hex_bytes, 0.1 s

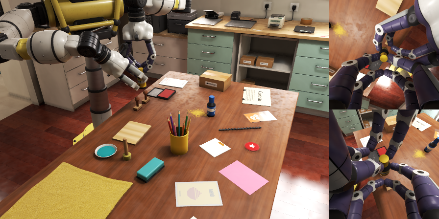R -160 591 1319, 53 73 42, 62 0 -78, 35, tips 30 -29 235, 29 31 235, -29 11 229, -29 -12 229. L -141 526 1363, 0 100 0, -100 0 -1, 19, tips 29 21 234, 29 -23 234, -29 -12 229, -29 10 229. Camera 739, -2 50 87, 100 3 0

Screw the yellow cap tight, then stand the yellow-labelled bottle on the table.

800800800800800800E718008008008007F37FF8008008008008008007FF7D97FF800800951FA980080E8078007ED80D8007F280380080F803
